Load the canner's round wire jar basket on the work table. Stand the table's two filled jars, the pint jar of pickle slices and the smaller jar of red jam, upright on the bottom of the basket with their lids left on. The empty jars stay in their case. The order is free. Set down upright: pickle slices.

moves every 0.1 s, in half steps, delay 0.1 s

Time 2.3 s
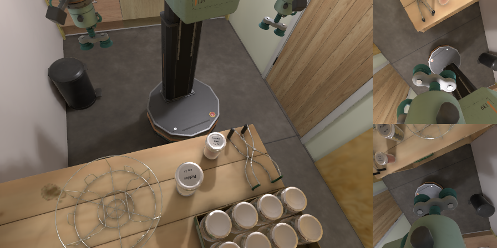C559 R456601360513599491402512484040e495519418 L576601389491600496410494542040e615530456

hold
R508504499498496500500
R522512496498490502500
R543524491496484504500
R563534485492476505500
R575540484490470505500
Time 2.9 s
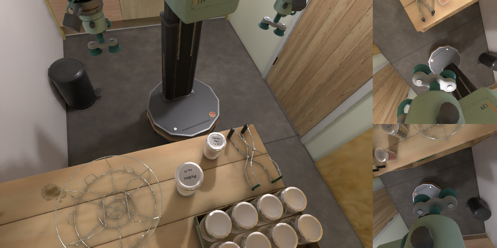C559 R463605359512599489404509475040e499520417 L576601389491600496410494542040e615530456

R577542484490466505500
R577542484490466505500
R577542484488468505500e562530494
R577542484489468507500e558530496
R579544482491468507500e531512505
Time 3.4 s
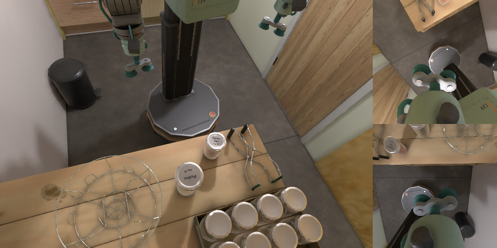C559 R484617354511598484416500446040e515527415 L576601389491600496410494542040e615530456

R577544484490468505500e505498510
R575542484490466505500e495494509
R575542484490466505500e492494503
R577542482488468505500e489496495
R579542482488468505500e489500487
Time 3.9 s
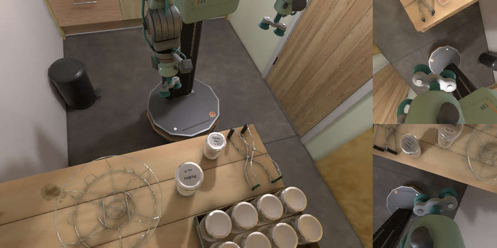C559 R505630349511597479437491423040e518528416 L576601389491600496410494542040e615530456

R579542484490468505500e488504481
R579542484490468505500e493510475
R577542484491466507500e501516472
R575542484491468507500e509522469
R575542484490468505500e511526469
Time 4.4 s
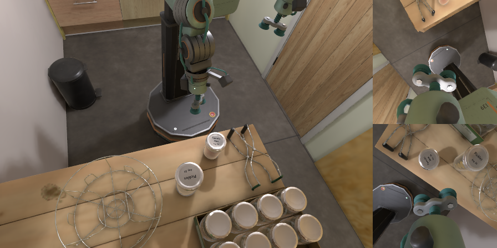C559 R527641345513596474465480409040e516530410 L576601389491600496410494542040e615530456

R563534485490474503500e518526476
R545524489492482503500e521522488
R526514495496488502500e517514494
hold
R500500502
